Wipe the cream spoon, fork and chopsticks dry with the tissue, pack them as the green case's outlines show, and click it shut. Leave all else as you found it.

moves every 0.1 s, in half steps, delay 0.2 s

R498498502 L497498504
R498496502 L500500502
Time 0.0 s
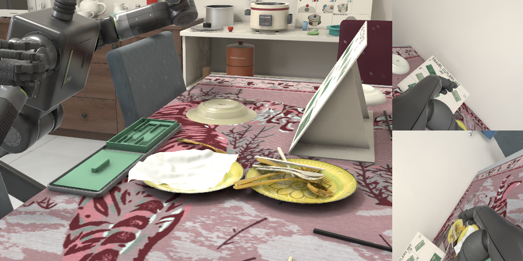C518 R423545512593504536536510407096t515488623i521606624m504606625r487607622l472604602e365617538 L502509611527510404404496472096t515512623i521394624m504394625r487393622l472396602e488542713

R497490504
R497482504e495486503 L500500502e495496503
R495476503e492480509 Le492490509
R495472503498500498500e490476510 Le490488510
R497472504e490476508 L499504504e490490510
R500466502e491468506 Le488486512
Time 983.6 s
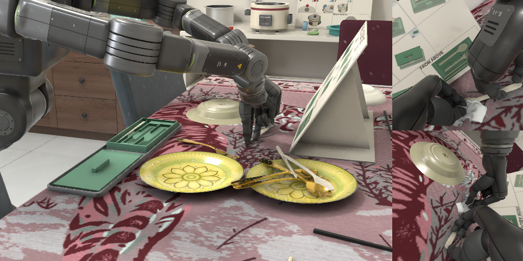C518 R535607559497600492538509592023t515527625i524566626m506566625r490540566l479539560e473538490 L546603585496599490407500537000t518460625i525449626m506455624r490457556l478458551e480537662

L495418542491498503500i497508497e485460548
L484416558485496505500t498488496
L474418568478496508500t498489496
L468422576474494512500t498488496
Ri497496498 L471430572474494512500t498487495i496509496m499504497
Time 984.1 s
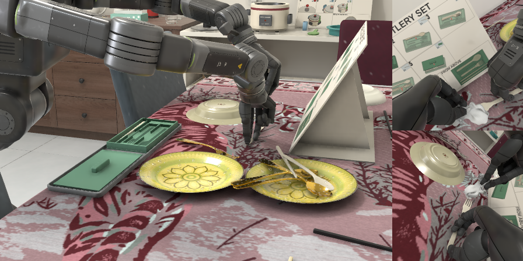C518 R535607559497600492538509592024t515527625i524566626m506566625r490540566l479539560e473538490 L544584595494598482407501536000t518459625i526448626m506454625r490457556l478458551e475529677

L480456545482496507500t498485494i496510496m499505497
Rm502502501 L491482515493500503500t498483494i496511496m499506497
Lt499482493m500506496
Lt498487496i496509497m500504498
Lt498489496i496507497m501502498
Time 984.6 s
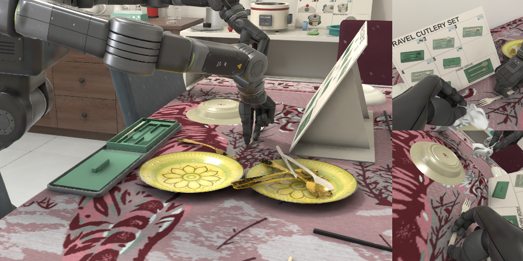C518 R535607560497600491538509592024t515527625i524566625m506566625r490540566l479539560e473538490 L540572606489594467406501533000t518459625i526449626m505455625r490457556l478458551e468528688

hold
hold
L498498498m499503499
hold
hold
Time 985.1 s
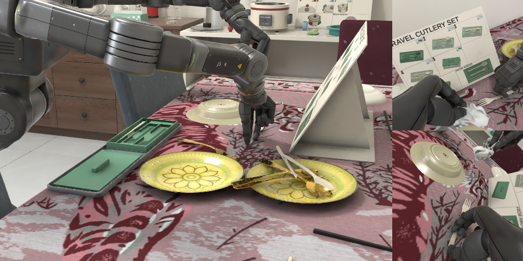C518 R535607560497600491538509592024t515527625i524566625m506566625r490540566l479539560e473538490 L540572606489594467406500533000t518460625i525450626m507455624r490457556l478458551e468528688

Ri496496500
hold
hold
Ri497496499m502501502
hold
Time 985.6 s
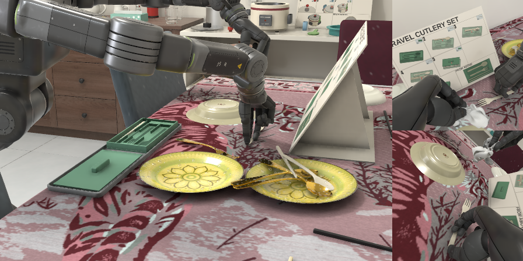C518 R535607560497600491538509592023t515527625i523565626m506566625r490540566l479539560e473538490 L540572606489594467406500533000t517461625i524450626m506455624r490457556l478458551e468528688

Rm503501501
hold
hold
hold
Ri497497498m503502500
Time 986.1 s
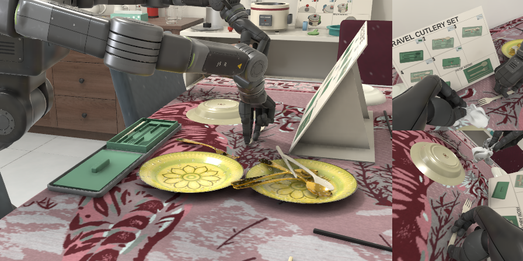C518 R535607560497600491538509592023t515527625i523565626m506566626r490540566l479539560e473538490 L540572606489594467406500533000t517461625i524450626m506455624r490457556l478458551e468528688

hold
R498500498
R498490498i497497499 L497492504
R498480498 L496484509498500500500
R500474500500502500500e503482496 L496480513496500501500
R498478502502506498500e503482496 L495480515e494490509
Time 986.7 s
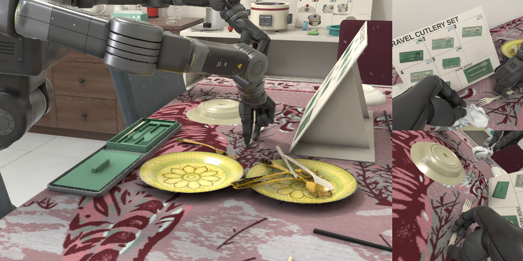C518 R535606559496600491538510592024t515527625i524566625m506566625r490540566l479539560e473537490 L540572607489594467406500533000t517461625i524450626m506455624r490457556l478458551e467527688

R499478504505516497500 L495480515498500502500
R499474506505526495500 L496480513496500501500
R499472508507532493500 L496484511
R500470510507534493500 L496482513498500502500
R500468510507534493500i497496500 L496480513498500502500
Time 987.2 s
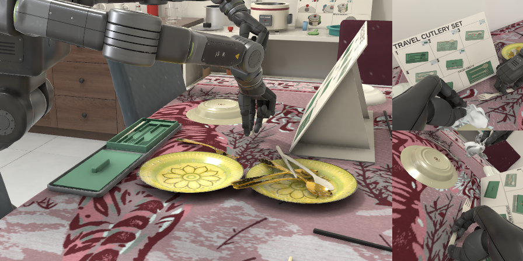C518 R535600561498600494551506586024t515528625i524566625m506566625r490540566l479539560e472532486 L539567610488592464406500533000t517461625i524450626m506455624r490457556l478458551e465526691

R500468512507536493500 L496480513496500501500
R500470510507534493500m504500501 L496480511
R498474512509534496500m504500500 L496482513498500500500
R498474510509534496500e500490498 L496480513498500502500
R500474510507532493500e502492502 L496482513496500501500
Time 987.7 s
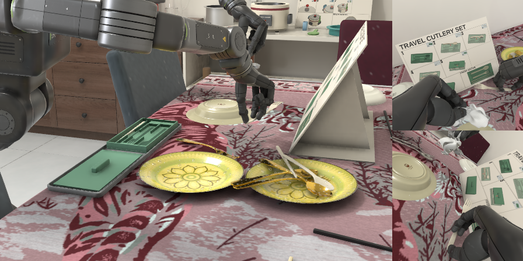C518 R536593564504600501575497567024t515527625i524566626m506566626r490540566l479539560e472527484 L538562614487591461406500533000t517461625i524450626m506455624r490457556l478458551e463525694

R501482506505522495500i497497498 L497488508
R497492504m503500501 L498494502
hold
hold
hold
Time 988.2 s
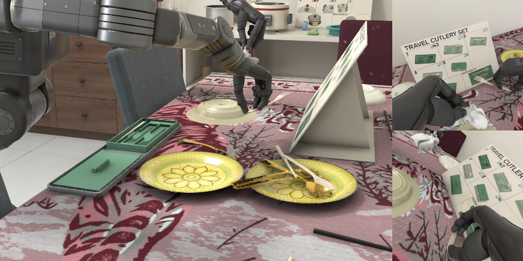C518 R536589566507600505586491551023t515527625i524565625m507566625r490540566l479539560e472526484 L538560616486590460406500533000t517461625i524450626m506455624r490457556l478458551e462524695

hold
Ri499500500m499500500
Rt500499500i499503501m499499499
Rt500490502i499512503m499491492
Rt500478502i498524503m499478474
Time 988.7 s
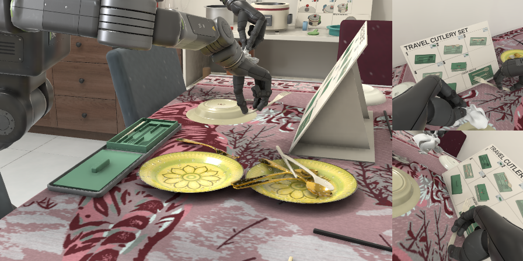C518 R536589566507600505586491551023t515527625i524565625m506566626r490540566l479539560e472526484 L538560616486590460406500533000t517461625i524450626m506455625r490457556l478458551e462524695

Rt500467499i494532499m500479459
Rt501473497i494526496m500490463
Rt500480496i494517495m501498475
hold
Ri498505498m501499495
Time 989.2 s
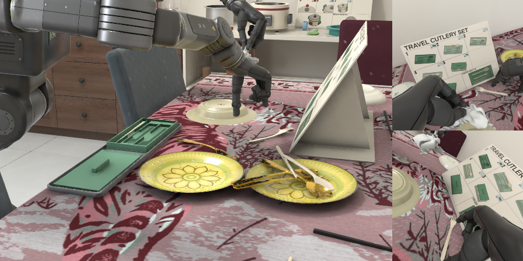C518 R536589566507600505586491551062t515495625i518600626m505544582r490540566l479539560e472526484 L538560616486590460406500533000t517461625i524450626m506455625r490457556l478458551e462524695

hold
hold
hold
hold
hold
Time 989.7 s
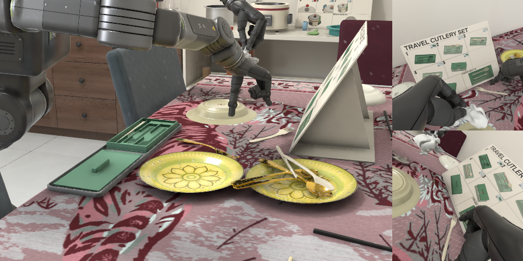C518 R536589566507600505586491551070t515488623i515602625m506543574r490540566l479539560e472526484 L538560616486590460406500533000t517461625i524450626m506455625r490457556l478458551e462524695

hold
hold
hold
hold
hold
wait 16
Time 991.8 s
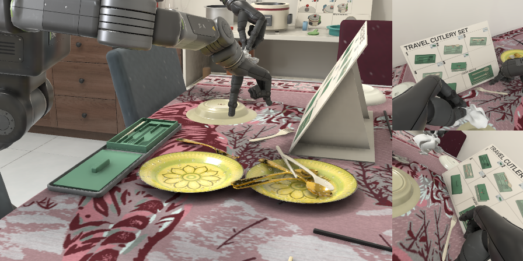C518 R536589566507600505586491551071t515488623i515604624m506543574r490540566l479539560e472526484 L538560616486590460406500533000t517461625i524450626m506455625r490457556l478458551e462524695

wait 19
R498500500500502500500t500502501i500499500
R502506502500514502500t500512502i500494501
R505514505500528502500t500516501i499489501
R507518507500534502500t501514499i500491500
R505518507500534502500t500509494
R505520505500534502500t500509488i500493491
R505520505499534504500t500511484i500491485
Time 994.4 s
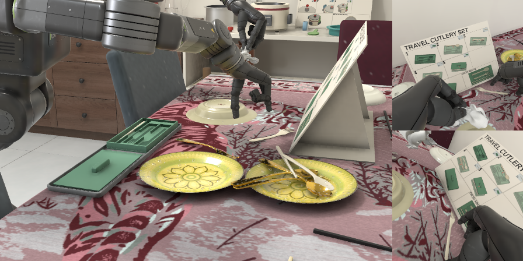C518 R537592567506600503594493533048t515504624i515591626m506543574r490540566l479539560e474530489 L538560616486590460406500533000t517461625i524450626m506455625r490457556l478458551e462524695

R505520505499534504500t501510488i501490483e516510537
R505518507500534502500t501512493i501491489
R505518507500534502500t501510497i501490495
R505520507499534504500t501511499i501490499
R505520505499534504500t501507500i501492500
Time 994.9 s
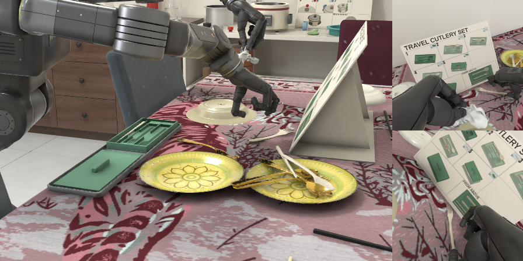C518 R539598569504600501600496503024t516520607i516576608m506543574r490540566l479539560e477534498 L538560616486590460406500533000t517461625i524450626m506455625r490457556l478458551e462525695

R505520505499536504500t500498499i500499499m500500499r500500499l500500499
R505518505498534502500t499493500i500498500m500501500r501500500
R505518505498532502500t500498500i500497500
R502510502500520502500t500502500l501500500
Rt501504500r499500500
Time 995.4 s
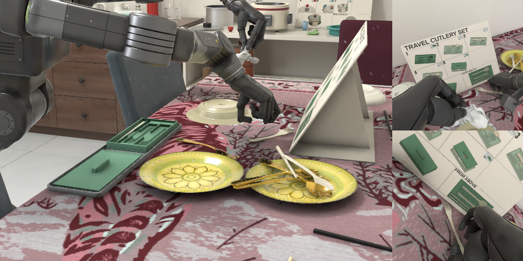C518 R541604570501600500596499472018t517523606i517568607m506544574r490540566l478539559e480539509 L538560616486590460406500533000t517461625i524450626m506455625r490457556l478458551e462525695

Rt501505500r499500500 L498496498
Rt500502499i500498499
Rt500505498i501494498m500500497r500500497l500501498
Rt500501500i500500501m500499500r501500500l500500501
Rt500502500i500498500m500499500r500500499l500500499
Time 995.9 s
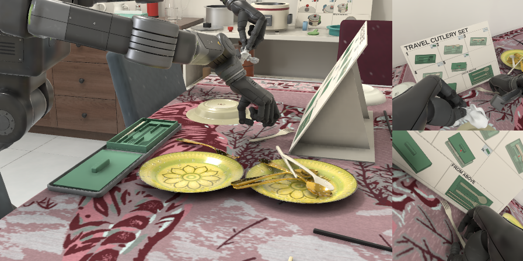C518 R541605571500600500594500466011t517528606i518564607m507544574r490540566l479539559e480539510 L538560616486590460406500533000t517461625i524450626m506455625r490457556l478458551e462524695

Rt500499501i500502501m500500502r500500501l500500501
Ri500501500
Rr500500501
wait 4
R507498497500514500500e505496519
R513498496500526500500
R514496499500532500500
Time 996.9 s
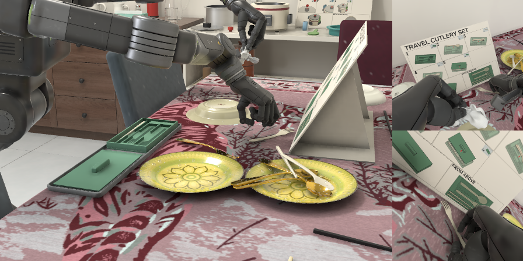C518 R541605570500600500594500466009t517529606i518564608m507544574r490540566l479539559e480539511 L538560616486590460406500533000t517461625i524450626m506455625r490457556l478458551e462525695

R515498497500532500500
R515498497500534500500
R513498496500532498500
R513496496500532498500
R515498495500532500500
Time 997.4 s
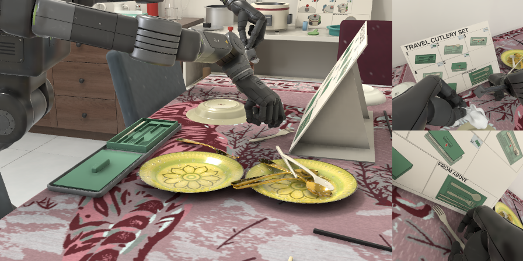C518 R545605570499600500580501440009t517529606i518564608m507544574r490540566l479539559e481540521 L538560616486590460406500533000t517461625i524450626m506455625r490457556l478458551e462525695

R517498497500532500500
R515498497498530500500
R507498497498518500500
hold
hold
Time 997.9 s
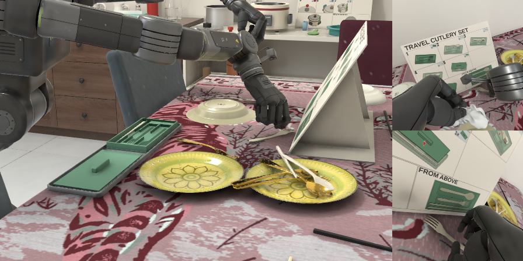C518 R550605569499600500560500420009t517529606i518564608m507544574r490540566l479539559e480541533 L538560616486590460406500533000t517461625i524450626m506455625r490457556l478458551e462525695

R495510495500502498500
R493522495500504498500
R494524497
R496520499500502500500
R496516497e498504512
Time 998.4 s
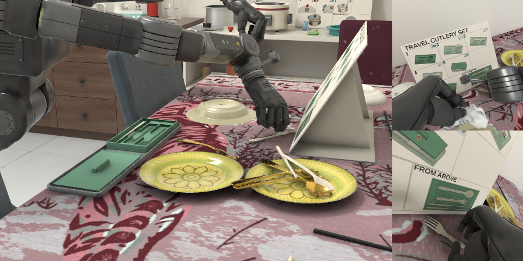C518 R549608569500600500558500419009t517529606i518564608m507544574r490540566l479539559e480543533 L538560616486590460406500533000t517461625i524450626m506455625r490457556l478458551e462525695

R496514497e499502508
Re499500506
hold
hold
hold
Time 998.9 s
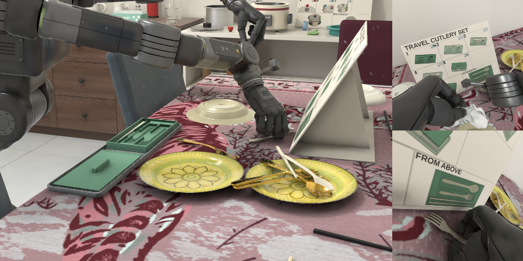C518 R549612569500600500558500418009t517529606i518564608m507544574r490540566l479539559e479544535 L538560616486590460406500533000t517461625i524450626m506455625r490457556l478458551e462524695

hold
Rt500504500i500496500
Rt500505500i500495500
hold
Rt500503500i500495500
Ri500495500
Rt500502500
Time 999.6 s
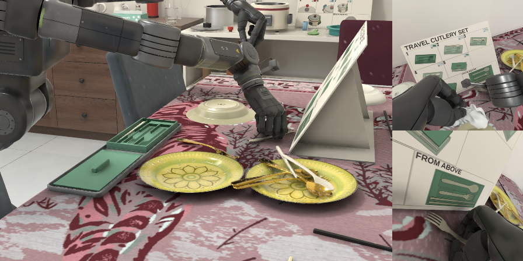C518 R549612569500600499558500419003t517534606i518559608m507544574r490540566l479539559e479544535 L538560616486590460406500533000t517461625i524450626m506455625r490457556l478458551e462524695

Rt500502500i500495500
Rt500503500i500495500
Rt500499499i500499499
R496500499t501502497i501497497m500500498r500500498l500500498
Rt501503497m500500497r500500497
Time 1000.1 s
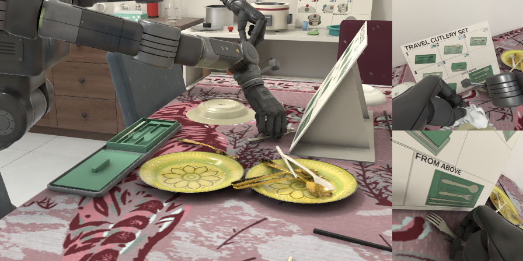C518 R549611569500600499558499418000t517536607i519555609m507544574r490540566l479539559e479544535 L538560616486590460406500533000t517461625i524450626m506455625r490457556l478458551e462524695

Rt501504498i501496498m500500497l501500497
Rt500504499m500500497r500500497
Rm500500497r500500497l501501498
Rm500500497l500500498
Rm500500497r500500497l500500498
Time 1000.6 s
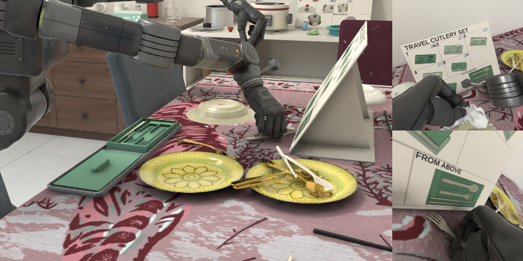C518 R549612569500600499558500419000t518535606i519554608m507544571r490540562l479539556e479544535 L538560616486590460406500533000t517461625i524450626m506455625r490457556l478458551e462524695

hold
Rm500500497r500501498l500501498
R498492498
R498486498
R496480497m500501499r499501499l500501499
